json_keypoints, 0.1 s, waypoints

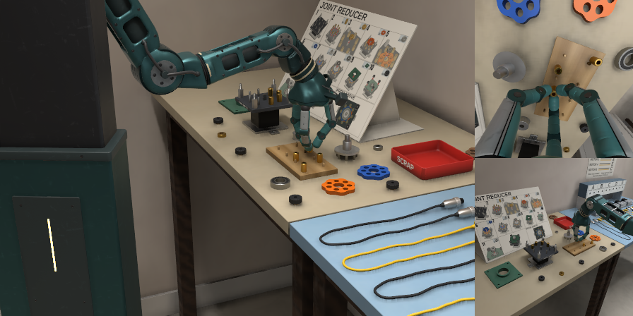R 291 -430 897, 0 0 -100, -26 96 0, 9, tips 0 -13 152, 11 6 152, -11 6 152. Base. Camera -1222 -441 1477, 92 11 -38, 10 -99 -3
{"arm": {"points": [291.6, -430.0, 1016.5, 295.0, -444.0, 896.5, 287.3, -415.9, 896.5], "thumb": [0.0, -13.3, 152.3], "index": [11.1, 6.4, 152.4], "middle": [-10.8, 6.2, 152.4]}, "base": [0.0, 0.0, 0.000]}

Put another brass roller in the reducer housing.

{"arm": {"points": [341.2, -399.9, 1045.8, 344.7, -409.4, 925.9, 337.2, -390.8, 925.8], "thumb": [0.0, -10.2, 150.9], "index": [6.9, 4.3, 150.4], "middle": [-6.7, 4.2, 150.4]}, "base": [0.3, 0.0, 0.000]}
